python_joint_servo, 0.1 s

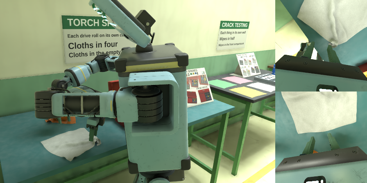R joints 93 48 -106 93 -84 71 -90, 448 -261 78, -10 12 -99, 73 68 1, 44. L joints 92 -6 -108 110 -109 79 111, 248 -90 83, 14 -2 -99, -14 -99 0, 44. Torso joints 517. Base. Camera 36 883 665, 0 -95 -32, -100 -1 4
right.servo_j([1.628, 0.830, -1.842, 1.628, -1.472, 1.235, -1.565])
right.gripper.move(0.044)
left.servo_j([1.613, -0.101, -1.879, 1.917, -1.899, 1.370, 1.943])
left.gripper.move(0.044)
torso.move(0.517)
base.move(0.000, 0.000, 0.000)

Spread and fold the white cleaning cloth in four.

right.servo_j([1.604, 0.806, -1.842, 1.601, -1.471, 1.219, -1.583])
left.servo_j([1.607, -0.111, -1.909, 1.892, -1.935, 1.328, 1.823])
